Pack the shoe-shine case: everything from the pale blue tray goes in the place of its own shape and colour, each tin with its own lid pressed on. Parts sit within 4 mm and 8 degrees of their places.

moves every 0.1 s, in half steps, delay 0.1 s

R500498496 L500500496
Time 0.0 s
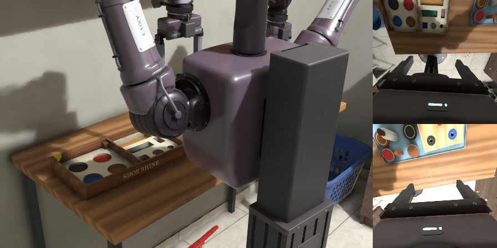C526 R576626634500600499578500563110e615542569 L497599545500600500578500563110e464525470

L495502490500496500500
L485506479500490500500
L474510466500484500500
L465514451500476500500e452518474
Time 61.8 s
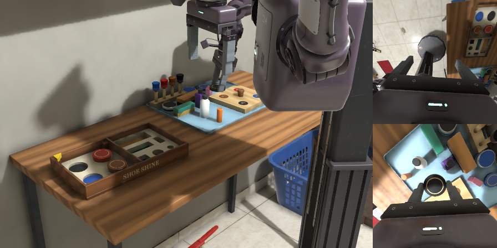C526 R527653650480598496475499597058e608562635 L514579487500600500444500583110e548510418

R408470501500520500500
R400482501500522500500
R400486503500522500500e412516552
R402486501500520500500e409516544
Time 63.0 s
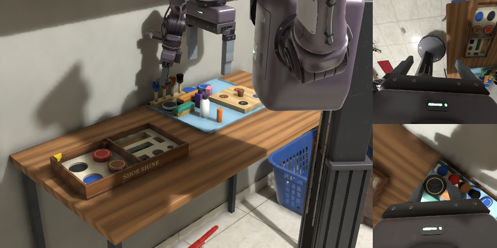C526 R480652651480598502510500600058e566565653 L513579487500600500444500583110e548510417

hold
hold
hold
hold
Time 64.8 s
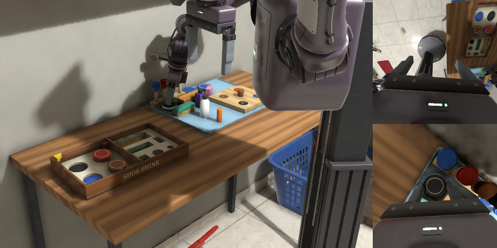C526 R486671651480598502510500600058e564565653 L513579487500600500444500583110e548510417

hold
hold
R504504498
R504510498
R504512498
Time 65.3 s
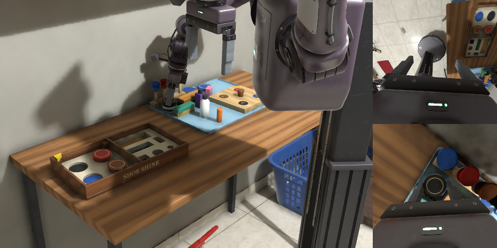C526 R486672651480598502510500600058e563565653 L513579487500600500444500583110e548510417

R502510498
R502510498
R502510498
hold
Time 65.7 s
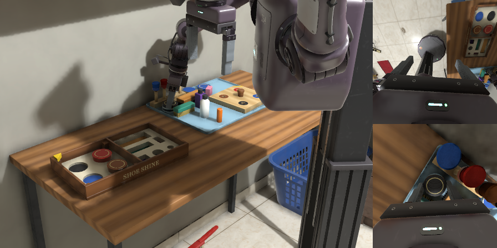C526 R486675651480598502510500600058e562565654 L513579487500600500444500583110e548510417

hold
hold
R502502500500500500510
hold
hold
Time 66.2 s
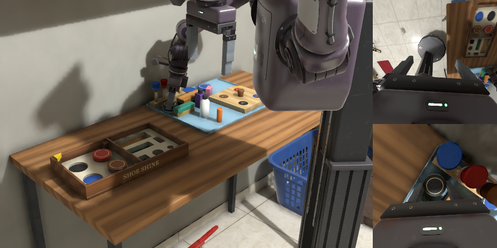C526 R486675651480598502510500600059e562565654 L513579487500600500444500583110e548510418

hold
R500494498
R502480496
R503470492498500498500
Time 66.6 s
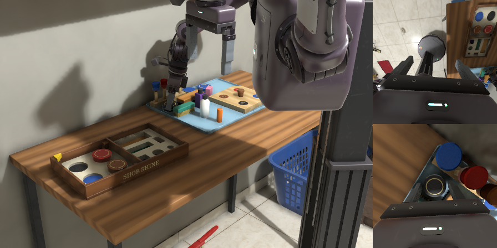C526 R486675651480598502510500600068e562565654 L513579488500600500444500583110e548510418

R501476482495500492500
R498488470491500485500
R497494464487498479500 L500500498
R497496462487498479500
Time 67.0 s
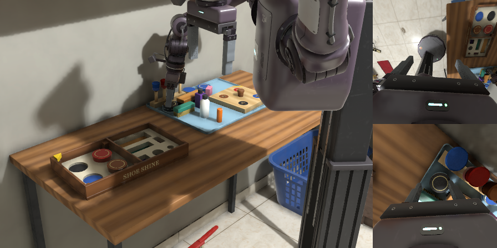C526 R485671645490599496509505599068e557566654 L513579487500600500444500583110e548510417

R498504468489500483500
R501510480493500489500
R503516490
R502518496
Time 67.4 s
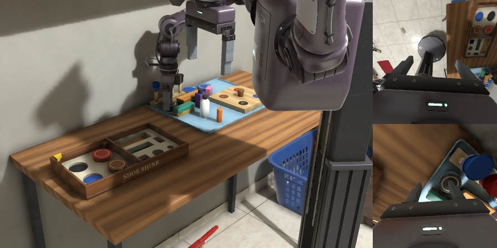C526 R485673641499600490510510599068e551567653 L513579487500600500444500583110e548510417

R504524498
R504530498
R504530496
R504526498
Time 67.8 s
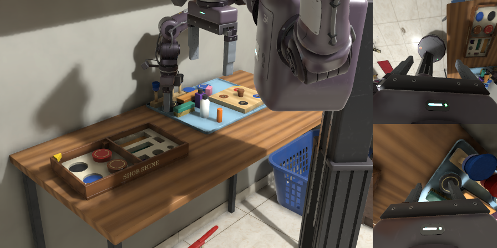C526 R485674641499600494510506599068e549567653 L514579486500600501444499583110e548510418

R504512498
R504496498
R504488504494500504500
R505482512499500510500
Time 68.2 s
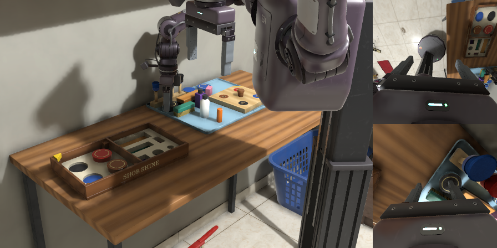C526 R485673641499600492510508599068e551567653 L513579488500600500444500583110e548510418

R506484525507500517500
R508494535513500521500e550494502
R506500534513500521500e544498499
R502504526509502517500e534500498 Le498498504
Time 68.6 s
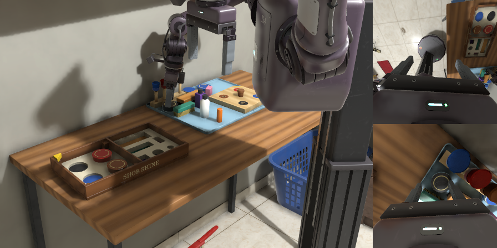C526 R486671648485599499509502600068e561566654 L514579487500600500444500583110e548511418

R501514516505502510500
R502522506
R504520500
R500510498
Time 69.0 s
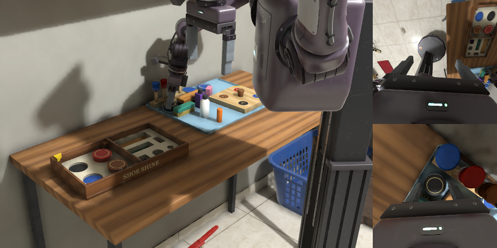C526 R486676651481598502510500599068e562566654 L513579487500600500444500583110e548510418

R502504496
hold
hold
hold
R502498500500500500460
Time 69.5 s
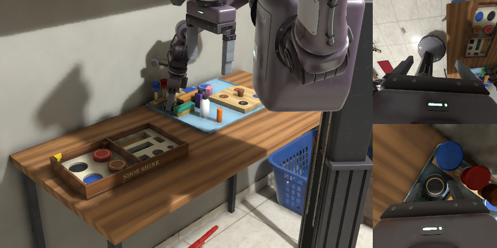C526 R486676651480598502510500599068e562566654 L513579487500600500444500583110e548510418

R502498498500500500460
R502498498500500500460
R502498498502500500460
R502498498502500500490
R500498498500498500490
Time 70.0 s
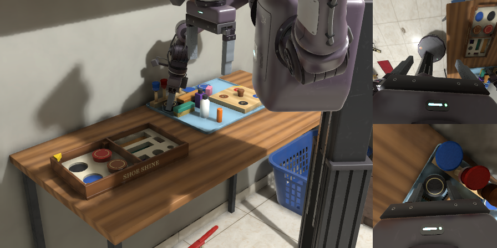C526 R486676651481598502510500599058e562566654 L513579487500600500444500583110e548510418

R500496498500500500490
R502484498
R502468498
R502456498
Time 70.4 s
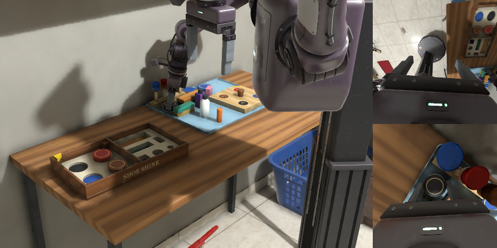C526 R486674651481598502510500599058e563566653 L513579487500600500444500583110e548510418

R502452498
R502462498
R502480498
R502490498
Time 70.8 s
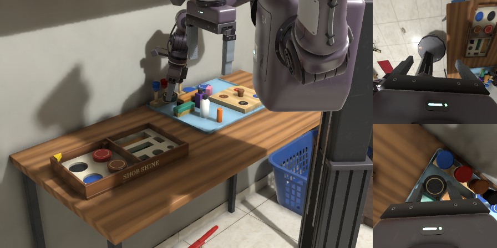C526 R486666651481598502510500599058e566565653 L513579487500600500444500583110e548510418

hold
hold
hold
R499478492
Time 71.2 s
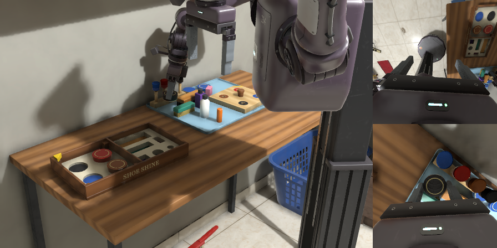C526 R486665651481598502510500599058e567565653 L513579487500600500444500583110e548510418

R491460479
R473466452
R457480423
R450490410
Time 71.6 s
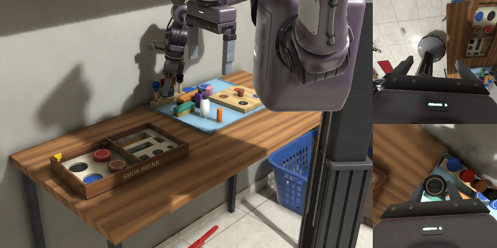C526 R482659643480598502510500599058e565565653 L514579487500600500444500583110e548510418

R449496406
R449496404
R449496406
R449496406e405502481
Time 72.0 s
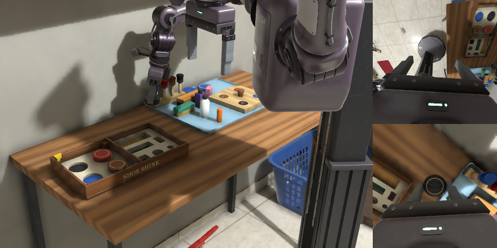C526 R468658620481598502510500599058e543568652 L513579487500600500444500583110e548510418

R449496404e404498473
R447494406e404498465
R449496406
R449496406
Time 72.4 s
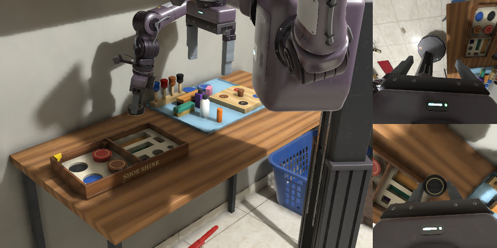C526 R456658599481598502510500599058e522567644 L513579487500600500444500583110e548510418

R449496404
R449496406498498502500
R449496406
R449496406
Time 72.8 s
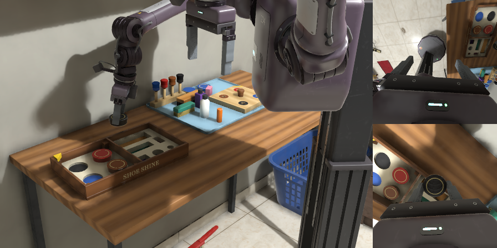C526 R446658580481598501510500600058e508569634 L513579487500600500444500583110e548510418

R449496406e430500411
R449496406
R449494406
R451496406
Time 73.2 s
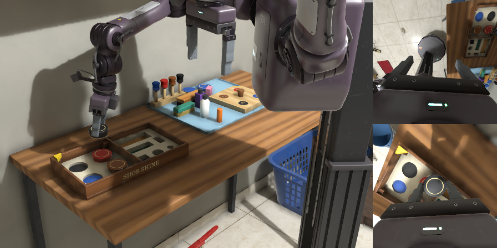C526 R432658556481598501509500600058e491570610 L513579487500600500444500583110e548510418

R450500410
R461516431
R475532454
R487530479500500502500
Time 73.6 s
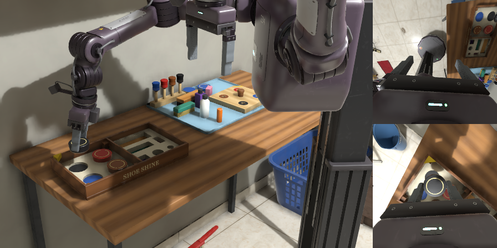C526 R424660541481598501509500600058e486572594 L513579487500600500444500583110e548510418

R498518496
R502506502
R504502504
hold
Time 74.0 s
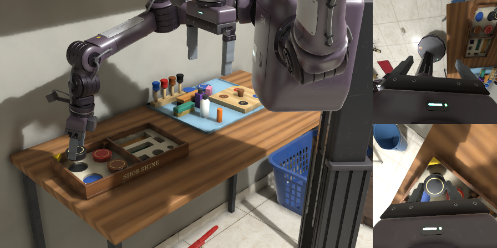C526 R423664539480598501509501600058e485575589 L513579487500600500444500583110e548510417

hold
hold
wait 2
R504496504
hold
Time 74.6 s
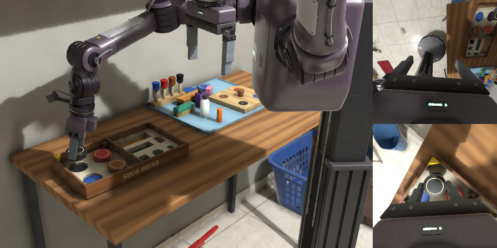C526 R423664539480598501509500600058e485575590 L513579487500600500444500583110e548510417

hold
hold
R502512500
R502526500e499510486
R502532500e499512484
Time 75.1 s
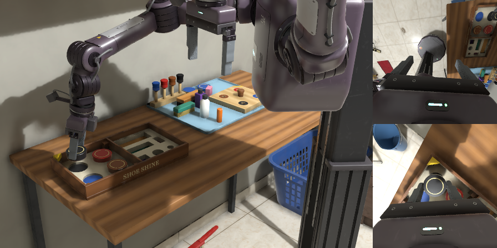C526 R423666540481598502509500600058e486576589 L513579487500600500444500583110e548510417

R502528500
R504520500
R504508502
R502502502
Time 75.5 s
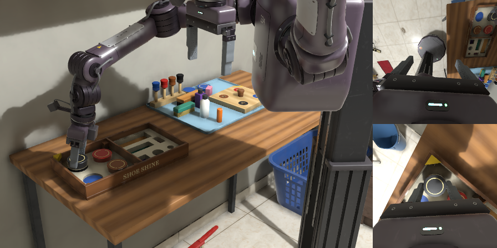C526 R423672540480598501510500600058e486578588 L513579487500600500444500583110e548510417

hold
hold
hold
hold
R502502502
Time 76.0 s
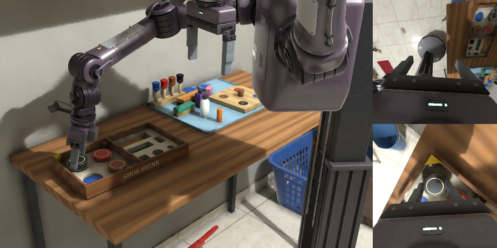C526 R423672540480598501509500600058e486578588 L513579487500600500444500583110e548510417

R502510502
R504514500
R502508500
R502502502
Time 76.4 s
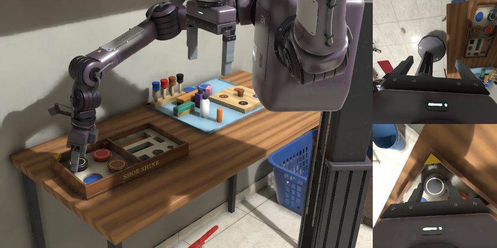C526 R423675540480598502509500600058e486579587 L513579487500600500444500583110e548510417

hold
hold
R504498500500500500510
R504498500500500500508
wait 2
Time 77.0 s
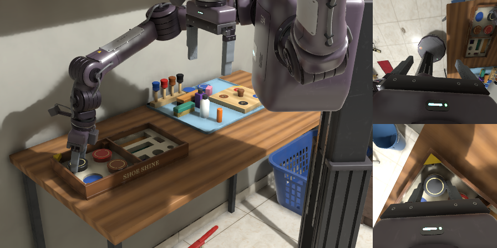C526 R423675540480598501509500600067e486579587 L513579487500600500444500583110e548510417

hold
hold
R502490502
R502474502
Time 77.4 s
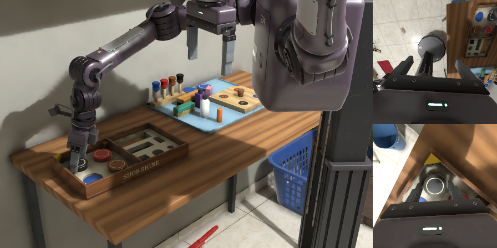C526 R423674540480598501509500600066e486579587 L513579487500600500444500583110e548510417

R502454504
R505438508
R518442525500496498500
R536462553502490498500e510472561
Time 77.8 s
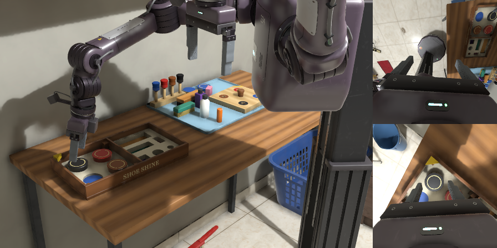C526 R424663542481598501508500600066e486574594 L513579487500600500444500583110e548510417

R553480574502484496500
R560486587502482496500
R560488591502482496500
R562490589502484494500
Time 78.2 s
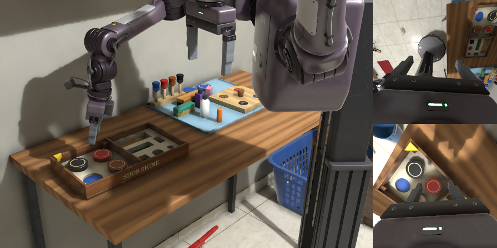C526 R434660558482598501497498600066e491570609 L513579487500600500444500583110e548510417

R562490587504484494500
R560488587504482494500e555482574
R560488587502482496500
R560488587502482496500
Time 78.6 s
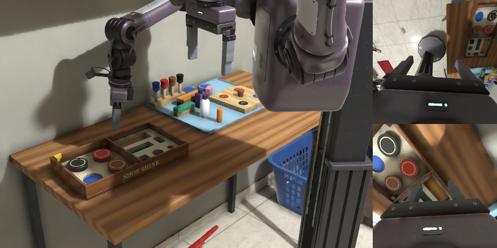C526 R449657580486599501482496598066e506567632 L513579487500600500444500583110e548510418

R562488589502482494500
R560488587502484494500
R560490587502484496500
R560488587502482496500
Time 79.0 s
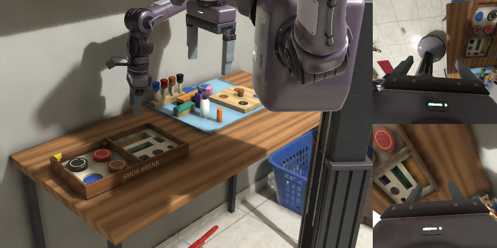C526 R461655598489599501470496595066e519566642 L513579487500600500444500583110e548510418

R560488585502482496500
R560488585502482496500
R560488587502482494500
R560488587500484494500
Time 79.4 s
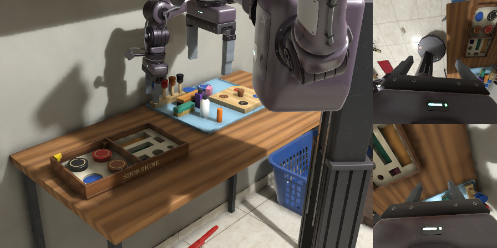C526 R474652618491600501457496590066e540566651 L513579487500600500444500583110e548510418

R560488585500484496500
R560488585502482496500
R560488585502482496500
R560488587502482496500
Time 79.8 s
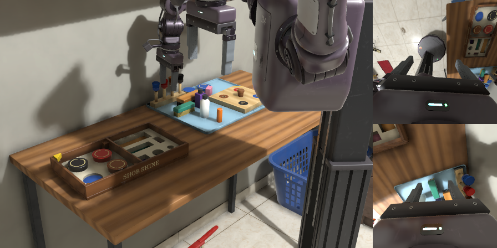C526 R488650640495600500444497582066e562566654 L513579487500600500444500583110e548510418

R560488587500482496500
R560488585500482496500e545476493 Le498498502
R560488585502482496500e539462493
R560488585502482496500e527460492
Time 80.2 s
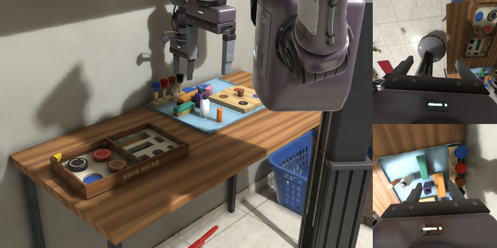C526 R500648657498600500434499575066e572564652 L513579487500600500444500583110e548510418

R549500574502484496500e517458493
R538520555502490498500e498466496
R522528532500494498500e492480499
R509522511
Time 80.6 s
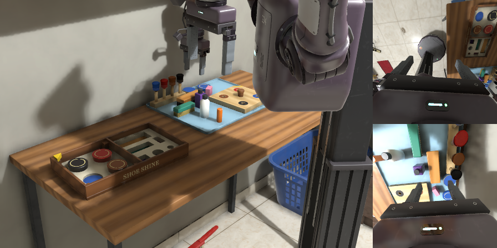C526 R510650672500600500427500568066e576555651 L513579487500600500444500583110e548510418

R504512498
R502504498
hold
hold
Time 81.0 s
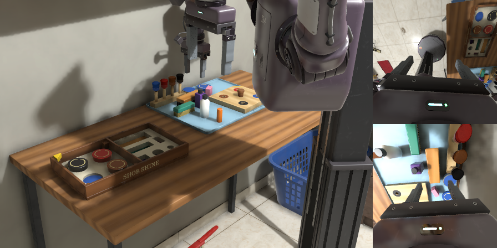C526 R510653673500600500426500567066e574554651 L513579487500600500444500583110e548510418

hold
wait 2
R502498496
R502498494
hold
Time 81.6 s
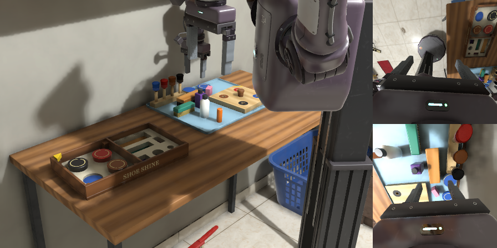C526 R510653672500600500426500567066e575554651 L513579487500600500444500583110e548510418

hold
hold
R502498498500500500484
hold
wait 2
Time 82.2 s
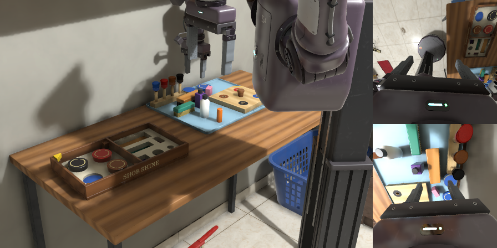C526 R510653672500600500426500567051e575554651 L513579487500600500444500583110e548510418

hold
hold
R500506498
R500520498502500502500
R502536500
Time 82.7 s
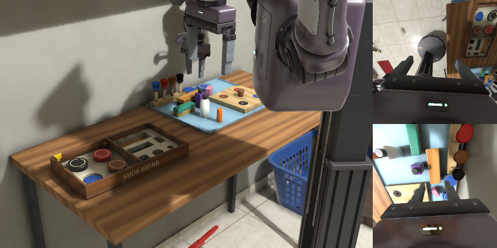C526 R510654672500600500426500567050e574555651 L513579487500600500444500583110e548510418

R502546498
R502550498
R502552498
R502548498
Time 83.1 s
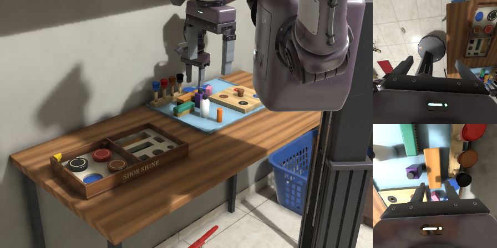C526 R510665672500600500426500567050e570557652 L513579487500600500444500583110e548510418

R502538498
R502528498
R502516500
R502508498
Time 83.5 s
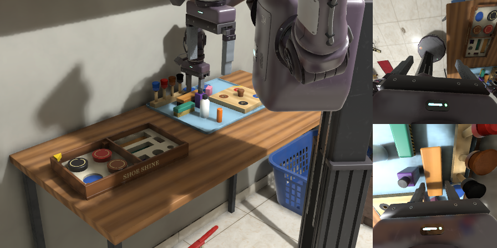C526 R510674672500600500426500567050e567559653 L513579487500600500444500583110e548510417

hold
hold
hold
R502496498500500500460
R500496498500500500460
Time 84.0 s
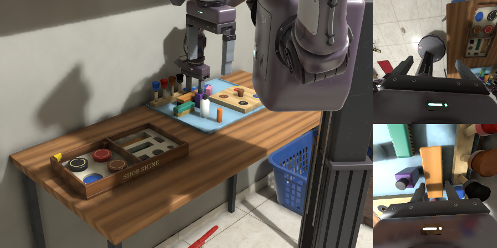C526 R510674672500600500426500567050e566559653 L513579487500600500444500583110e548510418

R500498498500500500460
hold
hold
R502498498500500500460
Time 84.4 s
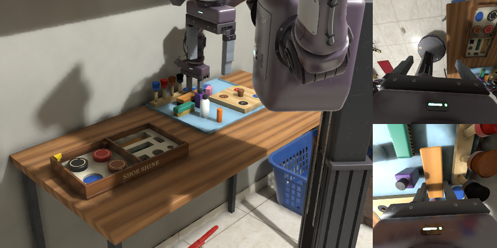C526 R510674672500600500426500567041e566559653 L513579487500600500444500583110e548510418

R502498498500500500490
R502498498500500500490
R502488498500500500490
R502470498
R502444498
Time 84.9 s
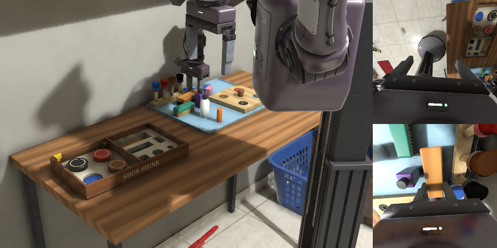C526 R510673672500600500426500567041e566559653 L513579487500600500444500583110e548510418

R502418498
R497408488e537484493
R488414469e522498496
R474438446500502500500
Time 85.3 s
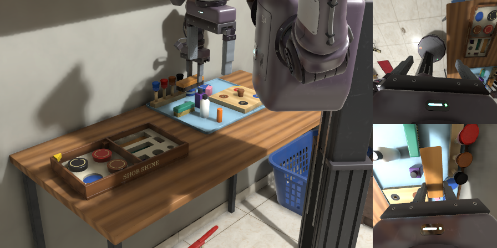C526 R508653669500600500426499567041e575555651 L513579487500600500444500583110e548510417

R461470425
R454494412500502500500
R452502408500504500500
R455504406
